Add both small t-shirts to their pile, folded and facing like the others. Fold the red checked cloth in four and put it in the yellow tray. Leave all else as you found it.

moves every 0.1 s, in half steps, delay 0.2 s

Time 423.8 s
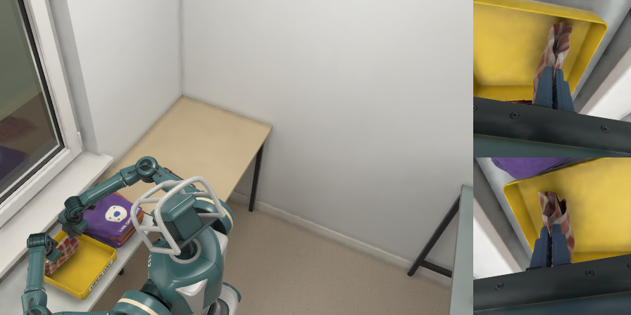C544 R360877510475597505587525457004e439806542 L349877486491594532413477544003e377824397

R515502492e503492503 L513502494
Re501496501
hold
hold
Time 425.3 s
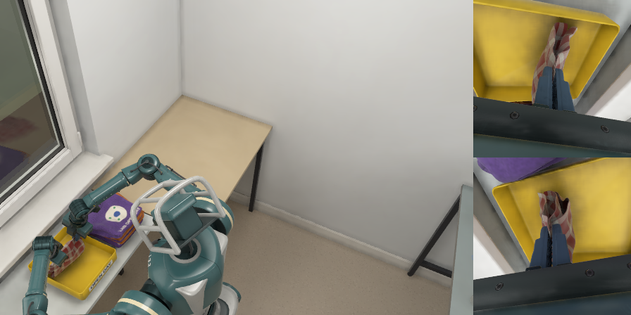C544 R365878507475597505587524457004e441804544 L354878484491594531413477544003e377825393

R519520491501498501500 L519518491501500501500
R517520492501498501500 L516518491501500504500
R517520492503500503500 L517520492
R517520492 L517520492501500501500
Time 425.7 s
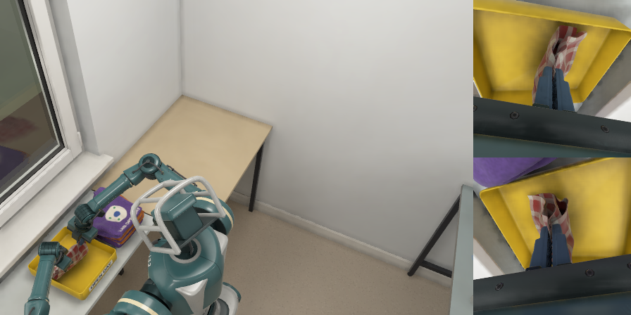C544 R370882505474596505587526458004e442805545 L359882482490594533413475543003e377827390

R516520491500500503500 L515520492501500501500
R515520492500500503500 L515520492501500504500
R516520494503500503500 L516522494
R516522491 L516522494503500503500
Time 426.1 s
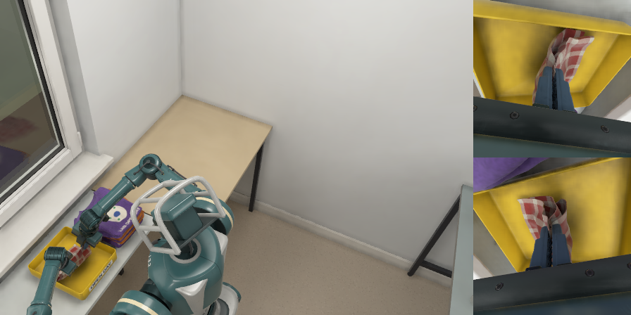C544 R373886504472596506586528458004e442806546 L362886480488594533414474543003e378829387

R515524487500498503500e508548515 L515522492
R515524489501498504500e521588524 L515522492500500503500
R513524499e522582521 L514522495500500503500
R513522499501502504500e515558511 L514522495503500503500e502512493
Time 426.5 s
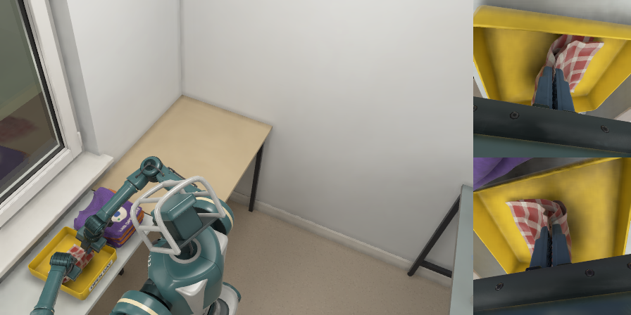C544 R377892501470595506586530458004e443811547 L366892478486593534414471543003e379831385

R513522494501500504500e512550505 L512526492503500503500
R512520492504500504500e515552502 L510520493501500504500
R513526494503500503500e516554499 L513524494501500504500
R512524495501500504500e517546501 L513524494
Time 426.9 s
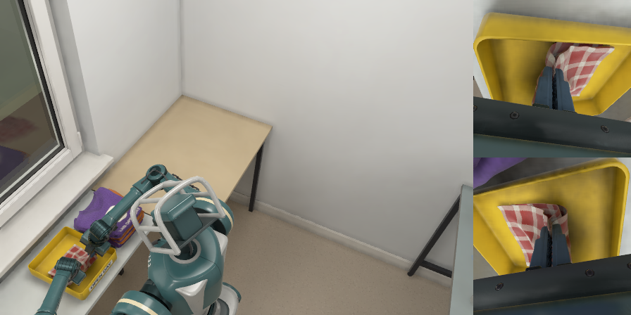C544 R380896500468594508585533459004e447825551 L368897477484592535415469543003e379833383

R512524495501500504500e516542499 L513526494503500503500
R512524495501500504500e514538498 L512524495503500503500
R512524495501500504500e516538497 L510522496501500504500
R510522496503500503500e514536495 L510522496501500504500
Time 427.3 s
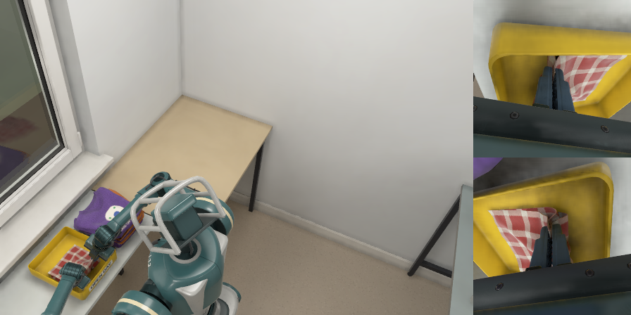C544 R382902499465593509584535459004e450836550 L371902476481591537416466542003e380836382

R507514499503500503500 L509516498
R503506497
hold
hold
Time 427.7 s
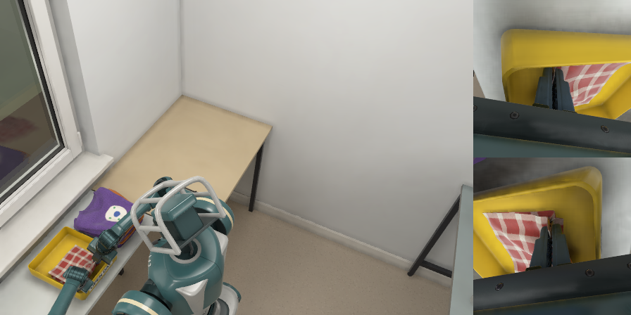C544 R384905499462592510583538459004e453842550 L373905475479590537417464542003e381838381

hold
hold
R500500500500500500500
hold
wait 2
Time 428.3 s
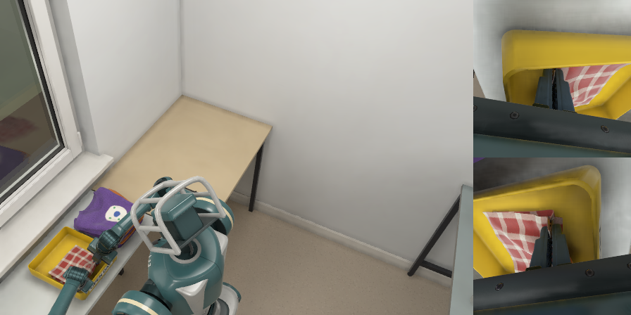C544 R384905498462592510583539459004e453842550 L373905475479590537417464542003e381838381

hold
R500500500
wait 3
R500502500500500500510 L499502499500500500510
R500504500500500500506 L499502499500500500506
R501506501499500499500
R501504501499500499497
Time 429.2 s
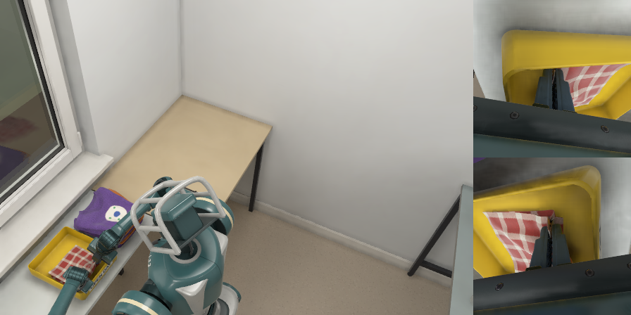C544 R384905499462592510583538459008e453842550 L373905475479590538417464542005e381838381

hold
hold
R500500500500500500508 L500498500500500500509
hold
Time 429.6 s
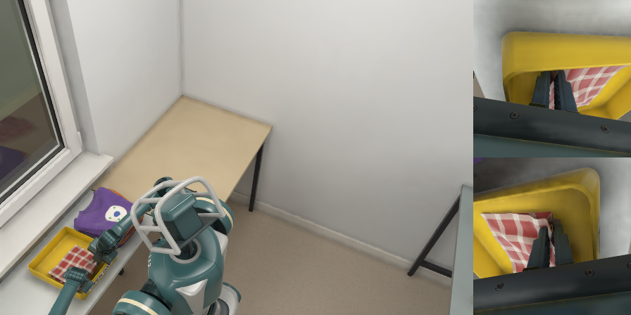C544 R384905499463592510583537459008e453843550 L373906475479590537417464542008e381839381

R500498500500500500517e503510497 L500498500500500500514
R500496500e504514496 L500496500
R501496499500500500504e501504499 L503494500500500500504
R504492499e503504500 L504492499
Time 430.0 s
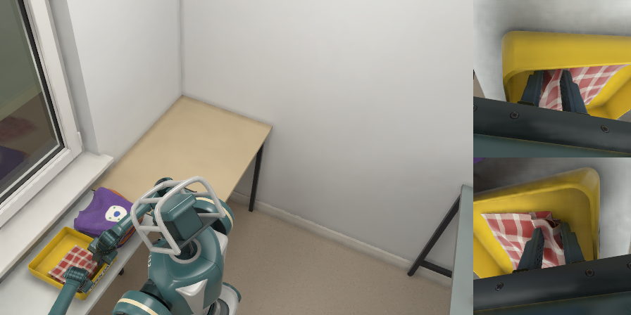C544 R384905499463592510583537459025e454843550 L373905475480590537417464542025e381838381

R506486497e504504502 L504486496
R510476496e503498503 L507476493
R512466495500500500505e503492506 L510468491500500500506
R513462496e504498504 L512462489
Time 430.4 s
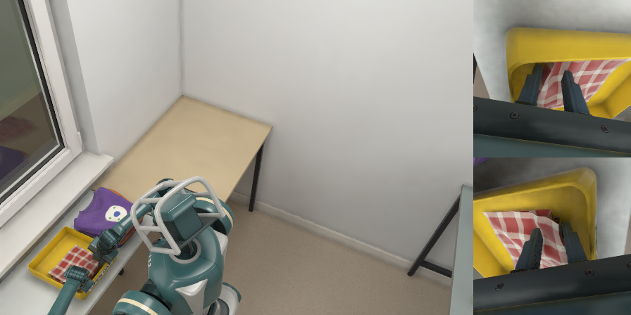C544 R385903498463592510583537459029e455845550 L374903474480590537417464542029e381838380

R513458496500500500505e506504503 L512458489500500500505
R514454498e503500503 L508452488
R513448499500500500505 L507446483499500499505
R514442501 L505444479
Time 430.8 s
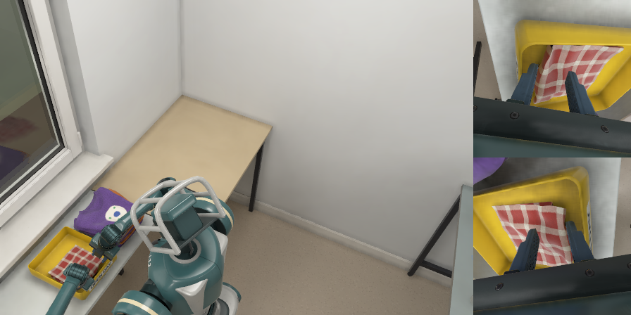C544 R388894497463592509583537459039e456844551 L376894472479590538417463542040e381834377

R516440499501500499507 L505444476499498499506
R521444500502492496500 L508446474496494498500
R527446500502482490506 L511448471492490494507
R535446503502478487500 L513452467491488490500
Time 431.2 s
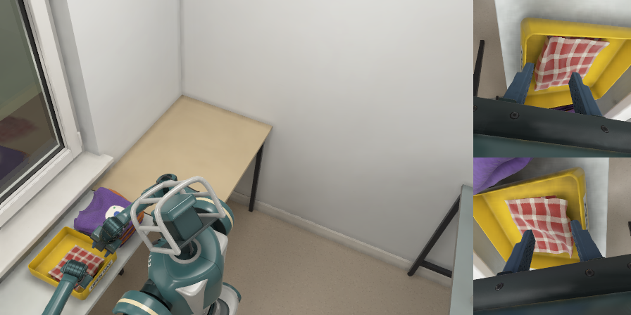C544 R392881497463593510584537460051e456840553 L378882467480591537416465541051e380828372

R541448503502476487507 L515452463491488490506
R547448504502476487500 L518454457490488492500
R552448507502478487506 L519456453490486492507
R559448509501478489500e520466522 L520458450489486491500
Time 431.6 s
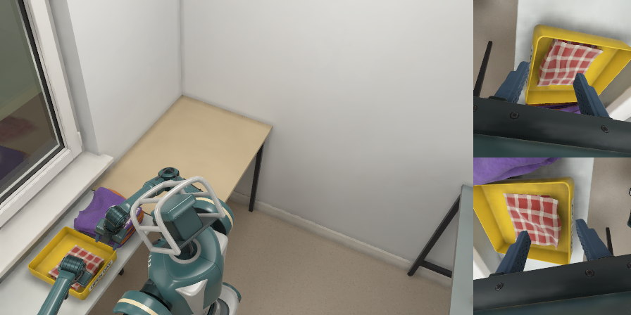C544 R400870498470595505592530475064e457834556 L381871459483594529411472536064e381822369

R565448509501478489507e522464521 L521458449491488490506
R569450508502478487500e524456527 L525460445491488490500
R570452509502478487500e528438526 L526464442490488492500
R546468507500486492500e523452520 L516478461493492495500
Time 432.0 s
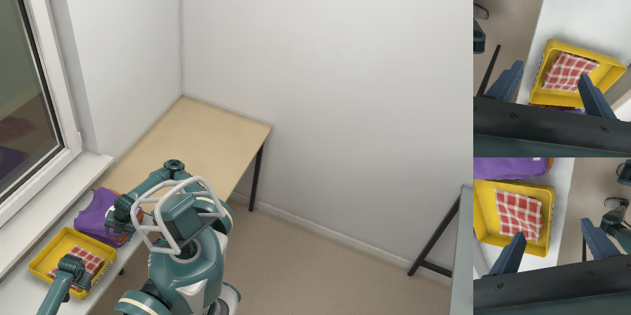C544 R413858500477597502597523492077e461827561 L385861448486597521406481528077e382817363

R518490502e511480509 L506492486
Re501498501 Le497494500
hold
hold
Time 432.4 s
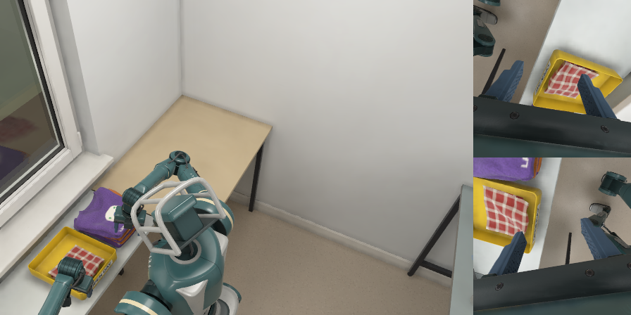C544 R421853501482598501598518501077e465818565 L388858441488598517404485524077e385815358

hold
hold
hold
R499500501
hold
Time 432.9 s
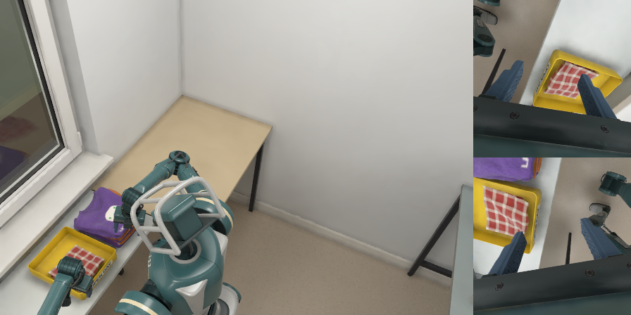C544 R421853501482598501598518500077e465818565 L388858442488598516404485525077e384813358

hold
hold
R514494522501498499505 L503496494499498499505
R530490543503494497509 L508492488499496499510
R538488552504494499500 L509488486497496500500
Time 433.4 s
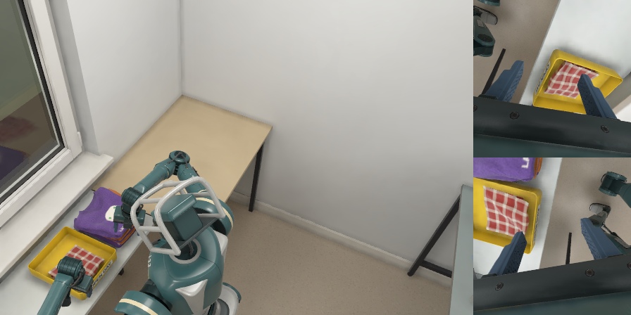C544 R421853501482598501598518500077e465818565 L388858442488598517404485525077e384813358

R537490550504494499505 L509488486497496500505
R536490551504494499500 L508490485499496499500
R536490551503494497505 L508490485499496499504
R536488551503494497500 L508490485
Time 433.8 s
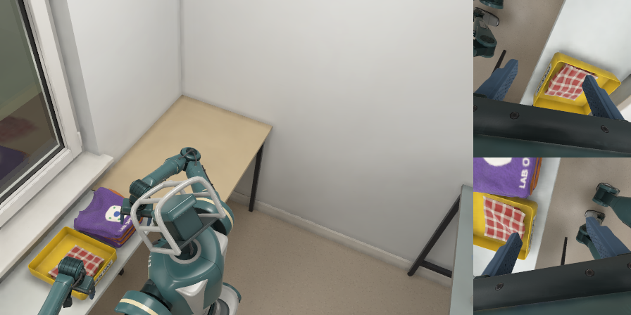C544 R427851510483598502598517504090e478817571 L390856439489598515404485522091e385812357

R536490551504494499505 L506490486497498500505
R536490551504494499500 L508490485496496498500
R536490551503494497504 L509490486499496499505
R536488551503494497500 L509490486499496499500
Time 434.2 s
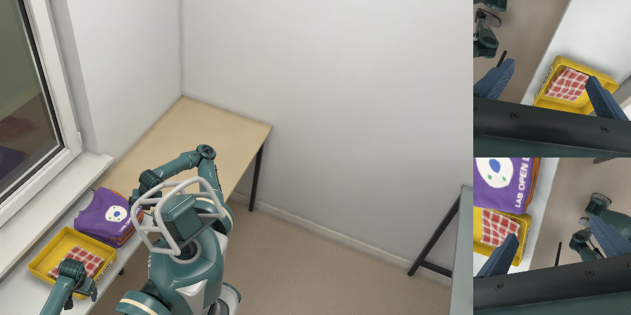C544 R436848523483599504598516510101e493816574 L391853436489598513403486520101e387811354

R536488551504494499505 L508490485499496499504
R536490551504494499500 L508490485497496500500
R533492548504494499500 L506492486497498500500
R520494531 L505494493
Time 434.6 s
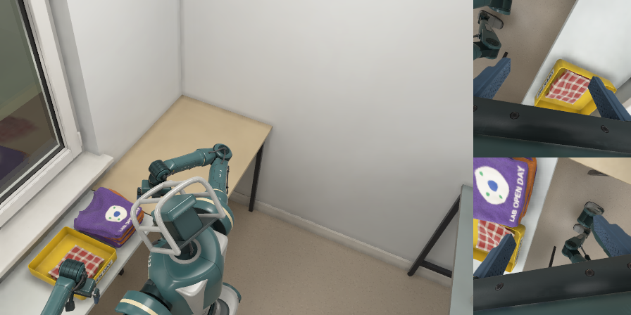C544 R444846534484599506598515515110e510814574 L393851432490599512402488517110e388810352

hold
hold
hold
hold
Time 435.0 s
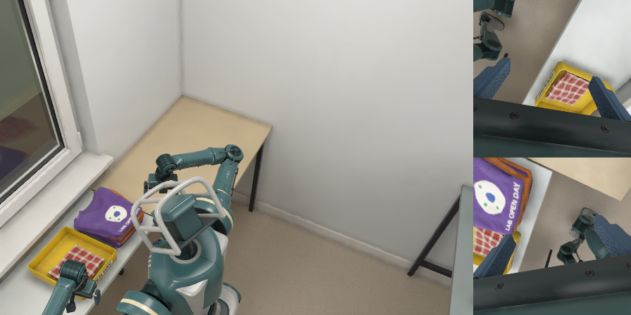C544 R448845541484598507597514518110e519813573 L394850431490599511402488516110e388809352

hold
hold
hold
hold
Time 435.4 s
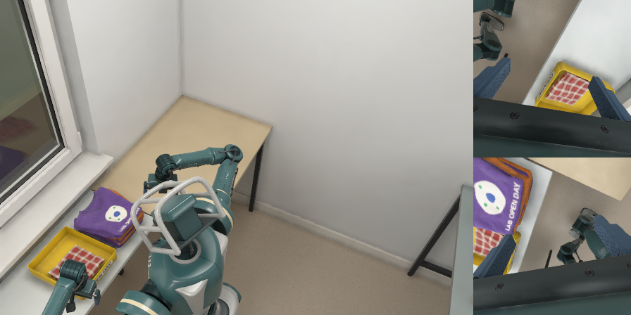C544 R448845541484598507597514518110e519813573 L394850431490599511402488516110e388809352

hold
hold
hold
hold
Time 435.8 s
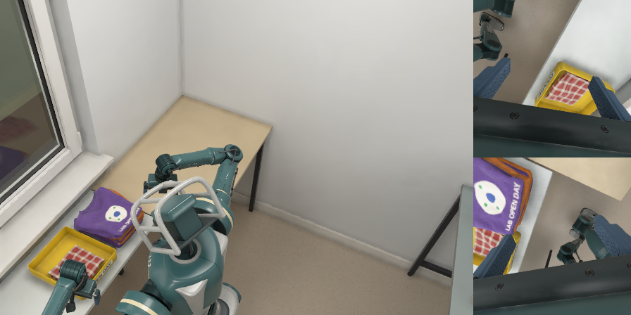C544 R448845541484598507597514518110e519813573 L394850431490599511402488516110e388810352

done
